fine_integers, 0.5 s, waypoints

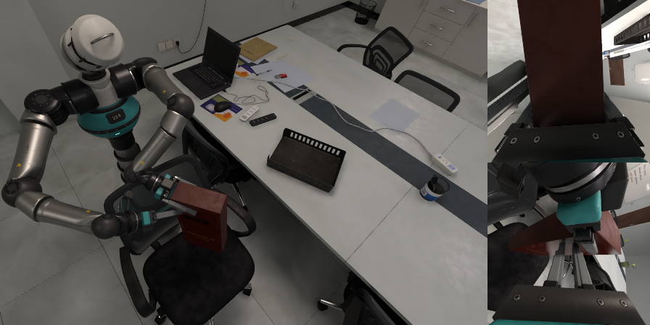R 504 -18 984, 10 85 -52, 59 37 72, 14. L 527 56 1009, 79 53 -31, -55 84 5, 73. Camera 938 -157 1811, -43 44 -79, 65 76 7
50379,-1830,98399,-8625,-24104,-13981,1383,52718,5590,100904,-5159,18439,4377,7269

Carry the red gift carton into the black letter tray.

48693,-60,109470,-8219,-23575,-14717,1387,51858,6135,112944,-4774,17742,4627,6000
